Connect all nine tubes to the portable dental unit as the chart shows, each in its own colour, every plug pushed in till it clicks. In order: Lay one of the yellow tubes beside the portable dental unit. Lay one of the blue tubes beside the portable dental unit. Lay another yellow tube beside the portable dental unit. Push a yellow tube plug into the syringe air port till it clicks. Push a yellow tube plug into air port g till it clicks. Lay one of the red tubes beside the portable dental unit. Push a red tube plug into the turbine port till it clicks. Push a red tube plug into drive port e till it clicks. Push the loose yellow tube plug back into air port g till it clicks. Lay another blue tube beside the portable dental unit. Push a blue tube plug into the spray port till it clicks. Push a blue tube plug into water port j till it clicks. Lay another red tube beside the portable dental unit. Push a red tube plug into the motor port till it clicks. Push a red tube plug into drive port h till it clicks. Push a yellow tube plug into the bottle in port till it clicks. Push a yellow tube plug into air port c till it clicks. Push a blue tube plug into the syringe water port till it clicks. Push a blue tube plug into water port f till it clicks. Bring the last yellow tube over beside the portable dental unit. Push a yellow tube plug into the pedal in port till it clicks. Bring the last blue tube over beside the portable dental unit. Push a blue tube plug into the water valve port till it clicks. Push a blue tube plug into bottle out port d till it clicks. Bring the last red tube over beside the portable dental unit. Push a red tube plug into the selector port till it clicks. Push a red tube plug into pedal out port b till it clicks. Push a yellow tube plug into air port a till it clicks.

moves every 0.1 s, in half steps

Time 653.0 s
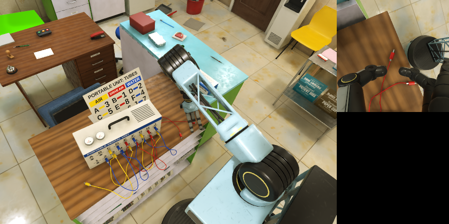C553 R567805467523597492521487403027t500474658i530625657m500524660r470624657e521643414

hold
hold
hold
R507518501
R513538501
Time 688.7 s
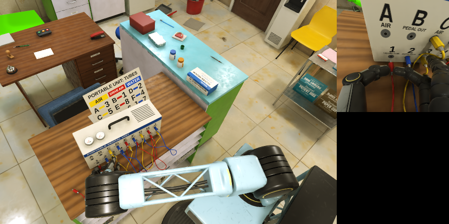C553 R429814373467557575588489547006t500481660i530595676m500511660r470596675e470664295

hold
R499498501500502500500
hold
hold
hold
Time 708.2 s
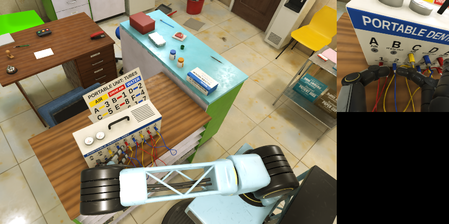C553 R436799376467560573584484552013t500481658i530625657m500518660r470623659e471647293

hold
Rt500501500m500498500r500502498
Rm500499499
Rt500504498i500497503m500493496r500500499
Rt500501500i500500501m500499500r500503497
Rt500501500m500499500r500503497
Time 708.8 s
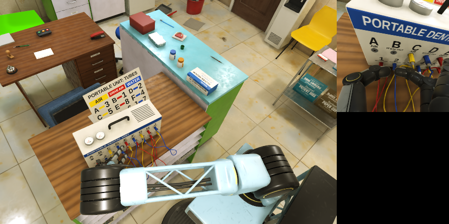C553 R436799376467560572584484552007t500483657i530624657m500514659r470620661e471647293

Rt500506497i500497503m500492496r500502498
Rt500500501i500500499m500500501r500505496
Rt500501500i500501499m500498500r500504496
Rt500499502i500504496m500504503
R497500506i500503497r500505496
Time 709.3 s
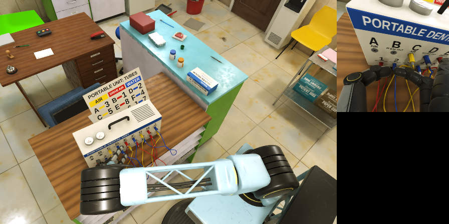C553 R436799376467560572584484552004t500485657i530621660m500512659r470619662e471647293

R495500511t500501501i500503497m500500502r500505496e500504497
R493498513t500504500m500496501e500502500
R495494509t500505500i500504496m500495500
R495494509t500505500m500495500
R493496510t500499500m500499499
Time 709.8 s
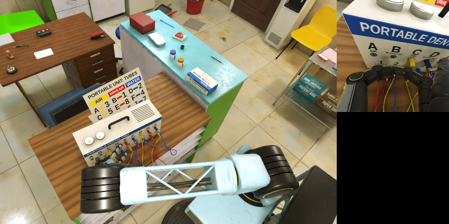C553 R434798379467560572584484552000t500489658i530620661m500509661r470624657e471647294

R493498510t500503498i500503497m500493496r500499501
R495500509t500501499i500498502m500496498r500493506
R497500506t500507496m500489494
Rt500504498i500492506m500494497r500492507
Rt500508495i500494504m500487492r500492506
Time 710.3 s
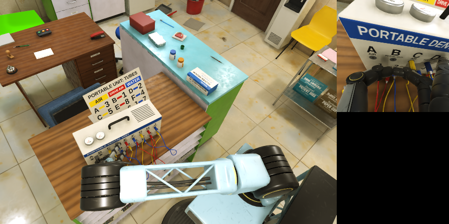C553 R433798380467560572584484552000t500489657i530614666m500507659r470618663e471647295

Rt500513492i500495504m500480486r500492506
Rt500514491i500495504m500478485r500492506
Ri500493504r500492505
Ri500497502r500493505
Rr500494504
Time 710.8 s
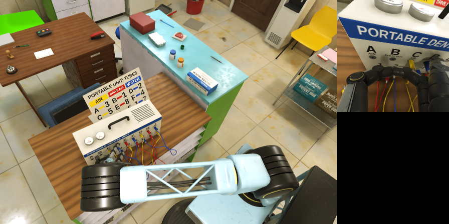C553 R434798380467560573585484551000t500490657i530607671m500506659r470610668e471647295

Ri500501499r500493504
Rr500495503
Rr500495503
Rr500494503
Rr500494503
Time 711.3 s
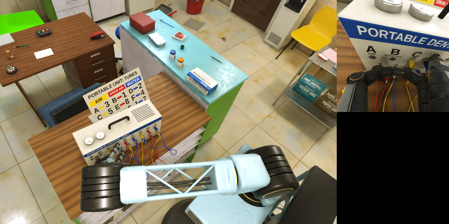C553 R434798380468560573585484551000t500490657i530606672m500506659r470605671e471647295

R501500493t500511493i500504498m500481487r500498501
R512496479t500502497i500506496m500493494r500508495
R519492463t500492501i500518486m500508500r500516489
R525488451499498499500t500489501i500515489m500513501r500515489
R523484442496500499500t500497502i500512490m500505502r500513489e511470463
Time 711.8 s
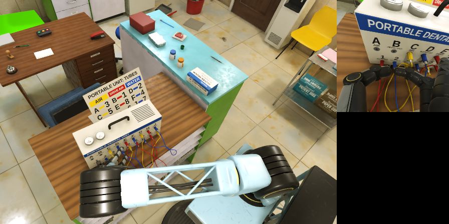C553 R438796371467561572584484552008t500483657i530621660m500515659r470619661e472644291

R514476430491500497500t500497501m500504502r500507494
R507470423489500495500t500496500i500503497m500504500
R504468424490500493500t500493500m500508500
R503472433491500495500i500504496
R502480452493500496500t500496500
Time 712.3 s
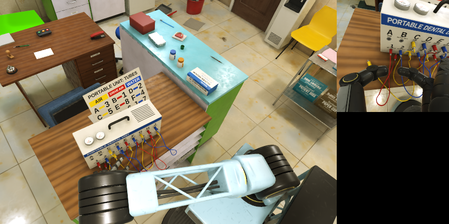C553 R440788351469568566583486554021t500477658i530622660m500522660r470625657e476631283

R502488472494500497500i500504496
R503494489
R500498497
hold
R500500500
hold
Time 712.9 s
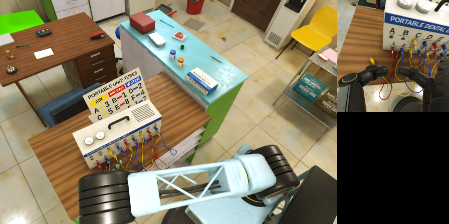C553 R440787349470570565583486554023t500476658i530622660m500523660r470625657e477627282

hold
R503518489501498496500
R507538476504498490500e499538469
R508558463508498483500e496562463
R509572453511498480500
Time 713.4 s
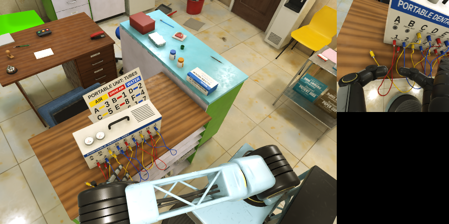C553 R441797342475570567580476555023t500476658i530622660m500523660r470625657e477635277

R512582450511498477500
R513586449509498476500
R512582450508498477500
R510576452508498480500
R509560462505498483500
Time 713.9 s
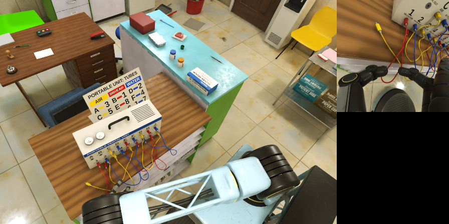C553 R444819329489567573572454553023t500476658i530622660m500523660r470625657e474658277

R507542473503498489500
R504522487
R501510496499498499500
hold
R500500500500500500500
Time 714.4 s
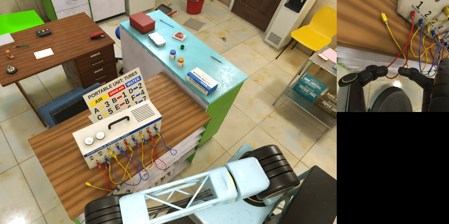C553 R445823326491567574569451553023t500476658i530622660m500523660r470625657e474664277

hold
hold
R500510511
R499520521e500520503
R499524524
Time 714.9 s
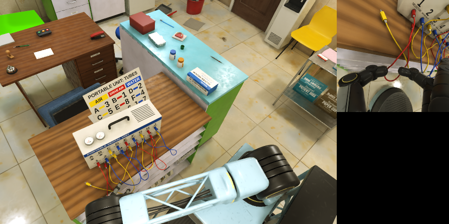C553 R445826329491567574570451553023t500476658i530622660m500523660r470625657e474667278

R498524523
R499522524
R499522521
R499512513
hold
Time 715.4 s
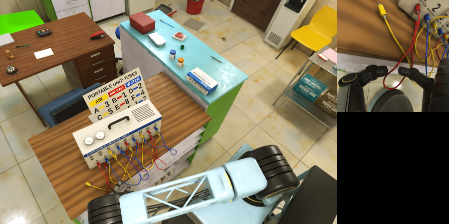C553 R444831334491567574570451553023t500476658i530622660m500523660r470625657e474672281

hold
Rt500502500i500503497m500498500
Rt500506500m500495500
Rt500505500m500495500
Rt500504500m500495500
Rt500503500m500495500
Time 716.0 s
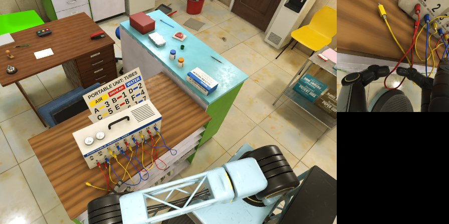C553 R444831334491567574570451553014t500480658i530621660m500518660r470625657e474672281

Rm500495500
Rt500503500m500495500
Rt500504500m500495500
Rt500504500m500495500
Rt500504500m500494500
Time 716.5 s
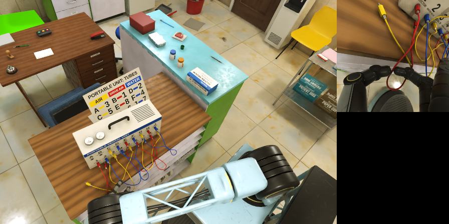C553 R444831334491567574570451553004t500484658i530621660m500511661r470625657e474672281

Rt500505499m500494499
Rm500494499
Rt500502499m500498499
Rt500506496i500502498m500490494r500497503
Rt500511492i500499501m500481487r500493506
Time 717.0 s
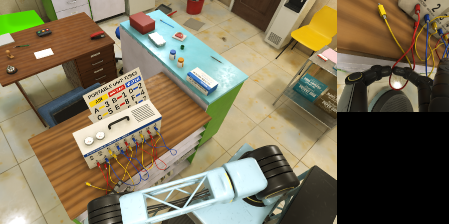C553 R444831334491567574570451553000t500486659i530621661m500509661r470624657e474672281

Rt500516490i500495504m500475482r500493506
Rt500514491i500493506m500478484r500492506
Ri500492506r500492506
Ri500493505r500492506
Rr500492505
